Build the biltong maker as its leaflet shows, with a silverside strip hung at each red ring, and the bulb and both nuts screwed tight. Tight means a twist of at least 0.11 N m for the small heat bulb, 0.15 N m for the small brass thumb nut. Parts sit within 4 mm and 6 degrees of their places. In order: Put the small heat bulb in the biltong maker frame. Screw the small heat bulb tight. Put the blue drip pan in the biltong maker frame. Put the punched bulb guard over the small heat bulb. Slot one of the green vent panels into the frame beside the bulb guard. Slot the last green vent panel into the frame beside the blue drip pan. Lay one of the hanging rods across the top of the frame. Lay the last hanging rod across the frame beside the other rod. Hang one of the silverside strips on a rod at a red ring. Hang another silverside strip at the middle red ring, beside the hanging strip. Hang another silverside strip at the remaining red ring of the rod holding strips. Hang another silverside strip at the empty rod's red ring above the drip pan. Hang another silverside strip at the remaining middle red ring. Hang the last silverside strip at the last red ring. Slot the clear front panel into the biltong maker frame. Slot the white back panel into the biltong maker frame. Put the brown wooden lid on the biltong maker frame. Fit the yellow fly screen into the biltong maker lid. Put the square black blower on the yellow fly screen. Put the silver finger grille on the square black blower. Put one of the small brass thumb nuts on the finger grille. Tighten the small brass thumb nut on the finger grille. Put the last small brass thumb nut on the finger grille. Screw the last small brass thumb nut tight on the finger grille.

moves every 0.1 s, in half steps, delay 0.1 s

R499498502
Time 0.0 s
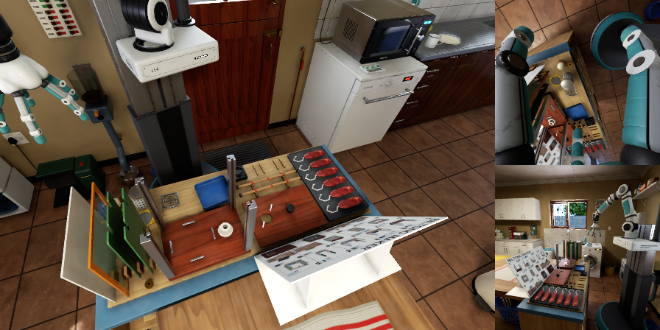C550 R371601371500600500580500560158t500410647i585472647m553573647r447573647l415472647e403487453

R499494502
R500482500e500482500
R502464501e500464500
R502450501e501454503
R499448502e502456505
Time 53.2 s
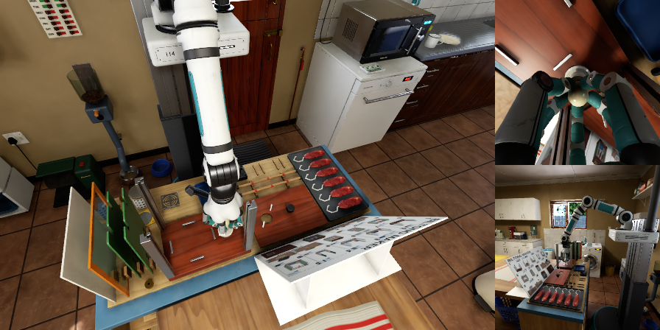C550 R484666332500600500598500520024t500481646i519493646m513516646r489516647l483494647e466518386

R500498500500596500500
R500498500500596500500
R500498500498596500500
R500498500498574500500
R500498500500536500500
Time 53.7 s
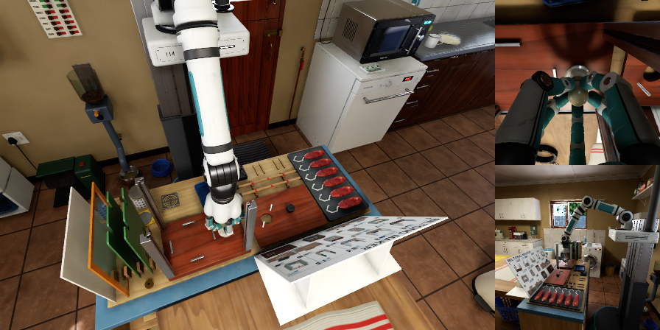C550 R484666332500600500578500438023t500481646i519493646m513516646r489516647l482494647e466518386

Ri490506494m492492495r506491495
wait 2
Rt500503499i495503498m496496498r503495498l505503498
Rt500499500i500499500m501500500r501500500l500501500
Rr500501500l499500500
Ri501500500m500501500
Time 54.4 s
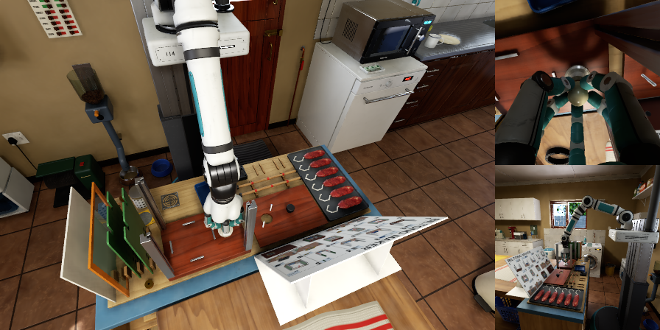C550 R484666332500600500572501431026t500479647i520492647m514516647r488516647l481493647e466518386

Rt500500499m500501499r500501499l499500499
Rt500499500i501500500m501502500r499501500
Rt500498500i503500500m502502500r498502500l498500500
Rt500498500i503500499m501502500l498500500
Rt500498499i502500499r499502500
Rt500500499
R498498502500480498500t500500501l498500500
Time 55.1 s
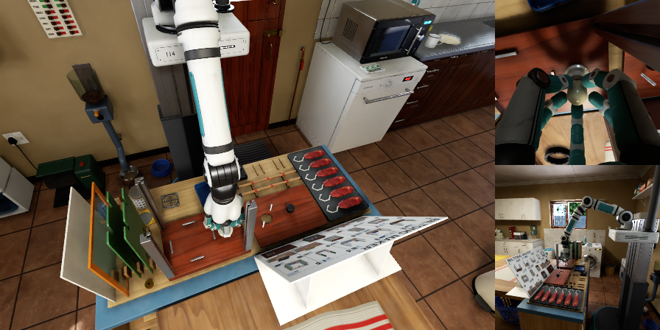C550 R485666332500600500573501431032t500476646i523492646m515519646r486518647l479492647e466518386

R498498502500442498500t500500501
R498498502500414500500i500501501
R498498502498406500500
R498498502498404500500m500501500
R498498502500404500500
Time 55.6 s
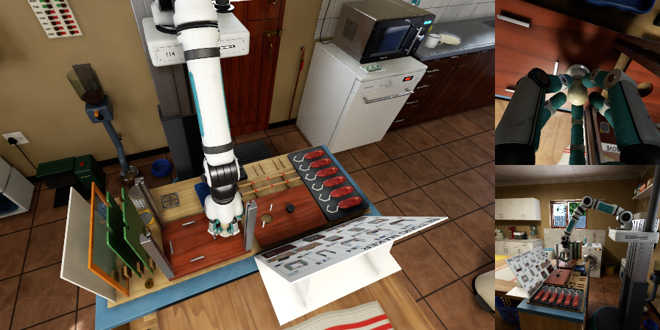C550 R485666332500600500598500478032t500476647i523492647m515519646r486519647l477492647e466518386

R498498502500404500500
R498498502500404500500
R498498502500404500500
R498498500500404500500
R498498502500404500500
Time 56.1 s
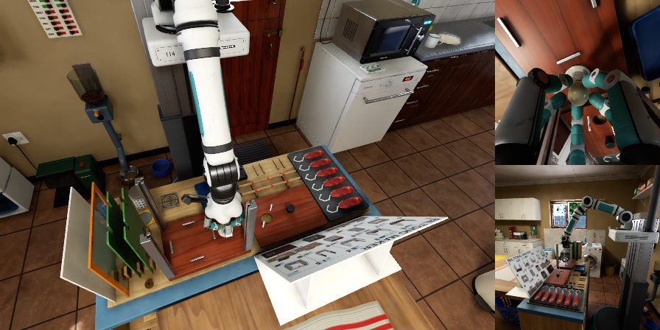C550 R485666332500600500578500562033t500476647i523493647m515520646r486519647l477492647e466518386

R498498502500404500500
R498498502500404500500
R498498502500406500500
R498498502500426498500
R498498502500462498500
